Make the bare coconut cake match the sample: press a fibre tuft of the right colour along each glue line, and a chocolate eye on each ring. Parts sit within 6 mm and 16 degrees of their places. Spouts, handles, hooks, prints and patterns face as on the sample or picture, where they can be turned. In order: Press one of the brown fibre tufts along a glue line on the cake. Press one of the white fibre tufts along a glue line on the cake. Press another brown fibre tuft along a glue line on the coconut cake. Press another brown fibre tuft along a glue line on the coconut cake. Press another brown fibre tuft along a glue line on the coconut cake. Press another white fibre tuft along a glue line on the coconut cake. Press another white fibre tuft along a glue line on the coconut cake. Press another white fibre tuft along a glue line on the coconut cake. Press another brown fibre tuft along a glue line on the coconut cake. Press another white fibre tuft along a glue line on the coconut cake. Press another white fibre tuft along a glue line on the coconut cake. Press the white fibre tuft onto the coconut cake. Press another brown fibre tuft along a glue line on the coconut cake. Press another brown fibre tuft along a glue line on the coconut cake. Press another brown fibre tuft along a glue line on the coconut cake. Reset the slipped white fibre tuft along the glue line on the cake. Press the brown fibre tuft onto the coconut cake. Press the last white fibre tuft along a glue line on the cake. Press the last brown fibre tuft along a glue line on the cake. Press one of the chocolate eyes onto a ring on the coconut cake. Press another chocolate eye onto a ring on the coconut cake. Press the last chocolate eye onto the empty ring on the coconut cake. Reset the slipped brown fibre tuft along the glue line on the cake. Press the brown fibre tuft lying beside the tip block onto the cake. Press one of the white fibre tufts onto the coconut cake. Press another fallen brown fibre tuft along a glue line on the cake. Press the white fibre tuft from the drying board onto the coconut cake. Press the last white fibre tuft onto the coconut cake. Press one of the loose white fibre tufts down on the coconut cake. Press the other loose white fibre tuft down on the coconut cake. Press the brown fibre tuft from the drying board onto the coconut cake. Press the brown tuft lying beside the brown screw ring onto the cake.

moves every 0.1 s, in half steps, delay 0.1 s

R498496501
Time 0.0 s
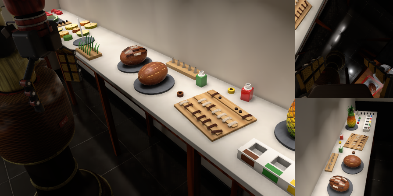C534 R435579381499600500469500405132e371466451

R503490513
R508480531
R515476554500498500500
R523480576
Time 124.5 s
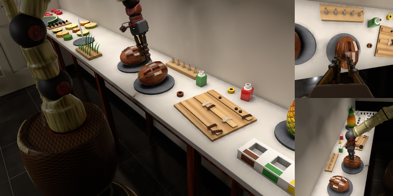C534 R487625532515598486557480420018e414507473

R532470455
R548476436501504502500
R557486426501504502500
R562494421502504501500
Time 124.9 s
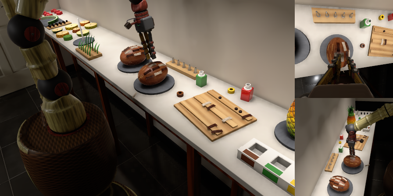C534 R496620520513598487555482419022e414506468

R562500419502504501500
R563504417501504502500
R564510420499504502500
R564514420500504500500
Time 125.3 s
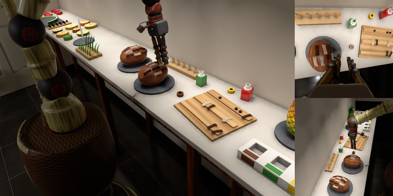C534 R510622502510599489553485417022e420507466

R562516419502506501500
R561516419502506501500
R562520419502504501500
R564522420502504501500
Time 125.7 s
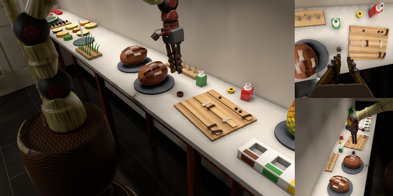C534 R524626485508599491550488414022e429509464

R562526421501506502500
R561526423501506502500
R561526423500504500500
R560528423500504500500
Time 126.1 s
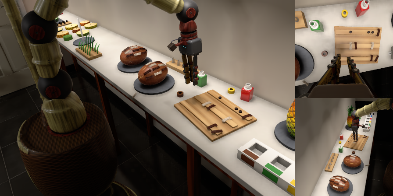C534 R536631470505600493547491412022e439512462

R560530423502504501500
R559532424502504501500
R559534424502504501500
R558536428500504500500
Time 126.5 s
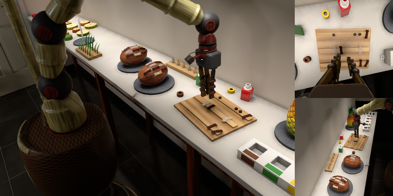C534 R551639451503600495545494411022e456521455

R552536435500504500500
R543534445500504500500
R531530461
R516524477
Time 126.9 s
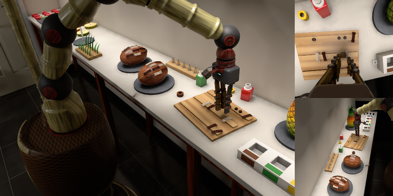C534 R560647440502600496542495410022e465527450

R506512491
R501506498
hold
R498498501500500500500
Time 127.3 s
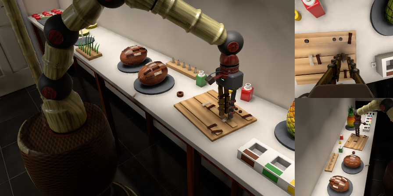C534 R562650438502600495542495410022e468530449

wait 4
R496496501
R495496503
hold
hold
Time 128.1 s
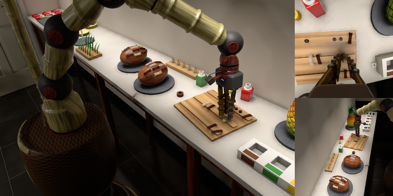C534 R562650438502600495542495410022e468530449

R498496501
hold
R498500501
R496510501500494500500
R496516501500492500500
R498514499
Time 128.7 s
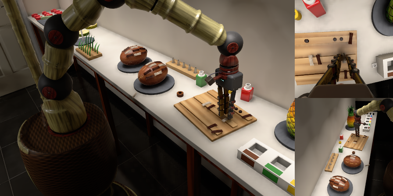C534 R562652438502600495545495411022e469531449

R498506499
R498500501
hold
hold
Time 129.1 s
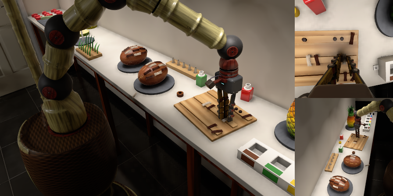C534 R562654438502600495546495411022e469531449

hold
R498498499500500500487
hold
hold
hold
